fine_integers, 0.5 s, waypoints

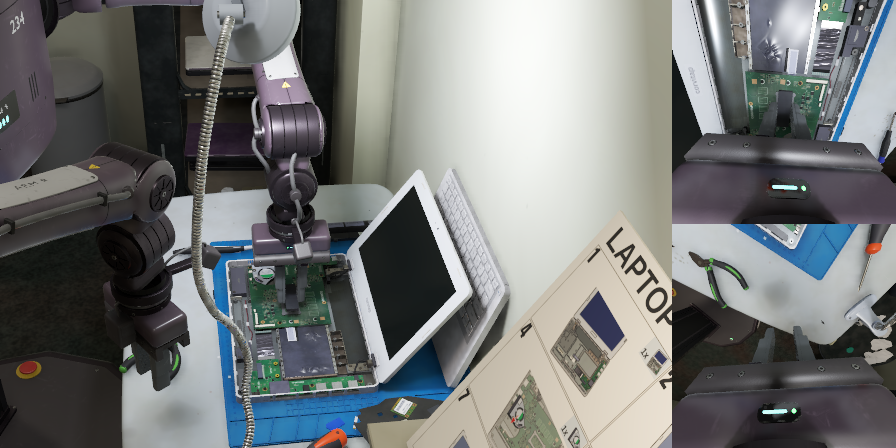R 367 -182 119, 0 1 -100, 82 -58 0, 26. L 475 94 40, 1 0 -100, -94 -34 -1, 18. Base. Camera 718 -893 916, -14 79 -59, 98 21 4
36728,-18214,11949,-27852,-14424,-41,2646,47451,9411,4002,-25694,17983,-143,1828,0,0,0

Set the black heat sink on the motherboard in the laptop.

36732,-18236,11937,-27855,-14422,-44,2646,47383,9509,2620,-25746,18019,-32,1547,10,5,4
